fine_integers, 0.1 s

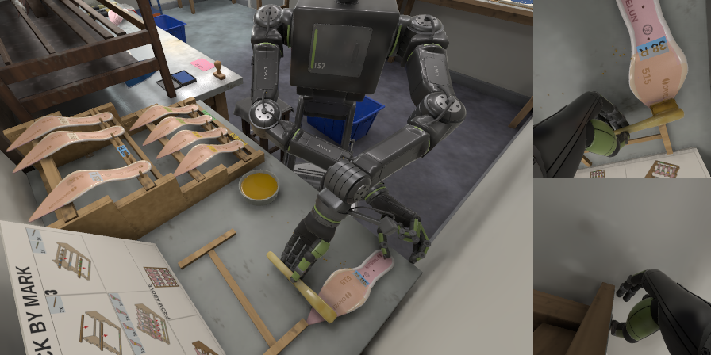R 592 214 816, 95 2 -33, 3 99 13, 40, tips 14 20 124, 24 74 125, 6 74 125, -10 40 66, -22 39 59. L 711 -10 850, 84 -39 -37, 39 -1 92, 3, tips 13 -40 122, 19 -56 125, 4 -61 125, -12 -63 120, -27 -65 108. Base. Camera 924 -16 1387, -65 -16 -75, -23 97 -1
59196,21365,81623,1137,18999,1074,3966,1361,1970,12444,2370,7426,12537,622,7445,12511,-989,4017,6572,-2157,3897,5932,71086,-1009,84959,16006,12013,6434,344,1329,-3999,12240,1935,-5624,12528,445,-6063,12524,-1233,-6268,12033,-2654,-6455,10849,0,0,0

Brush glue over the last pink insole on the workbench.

59209,21258,81051,1215,19106,1120,4275,2666,1671,12406,2376,7442,12539,620,7459,12515,-991,4024,6563,-2136,3898,5922,70969,-1300,84828,15971,12059,6398,0,1790,-5885,11440,1949,-4280,11985,448,-5910,12462,-1195,-5723,11839,-2687,-6490,10859,1,2,-1
